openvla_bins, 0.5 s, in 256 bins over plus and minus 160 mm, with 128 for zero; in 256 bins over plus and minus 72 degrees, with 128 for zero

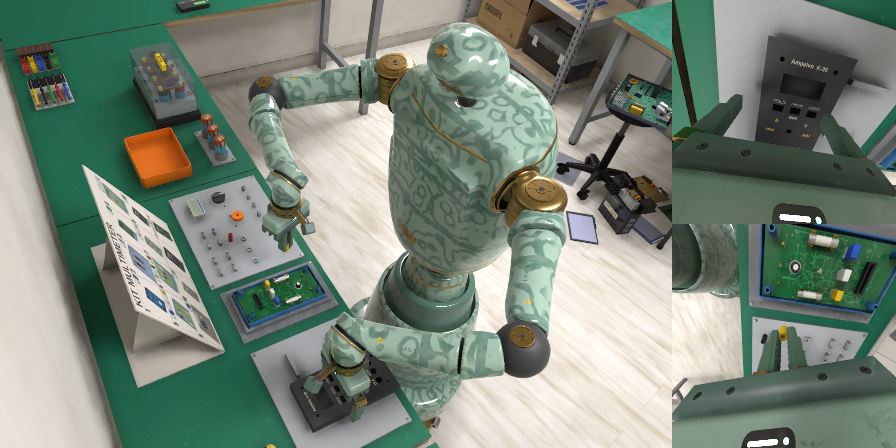R -120 47 1380, -8 67 74, -64 54 -56, 11. L 10 342 1183, -8 67 73, -48 -67 57, 110. Base. Camera 1953, 8 -67 -73

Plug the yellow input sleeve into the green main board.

171 181 101 128 128 128 0 128 128 128 128 128 128 255 128 128 128
